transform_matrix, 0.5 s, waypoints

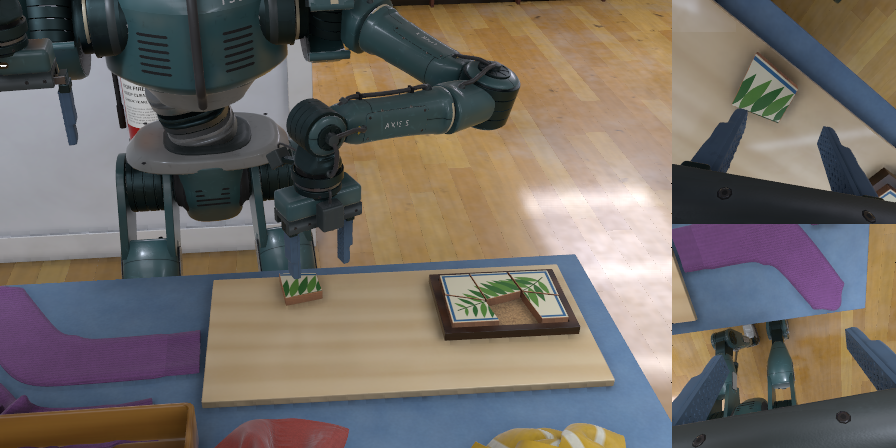R 366 -226 270, 0 0 -100, 0 -100 0, 110. L 420 143 69, 0 0 -100, -32 95 0, 67. Base. Camera 1341 16 738, -83 14 -55, 17 99 -1
right matrix: 1.000 0.000 0.000 0.366 0.000 -1.000 0.000 -0.226 0.000 0.000 -1.000 0.270; gripper: 0.110
left matrix: -0.946 -0.324 0.003 0.420 -0.324 0.946 -0.001 0.143 -0.002 -0.002 -1.000 0.069; gripper: 0.067
base: 0.000 0.000 0.000

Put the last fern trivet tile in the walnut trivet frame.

left matrix: -0.998 -0.055 0.002 0.409 -0.055 0.998 -0.007 0.115 -0.002 -0.007 -1.000 0.055
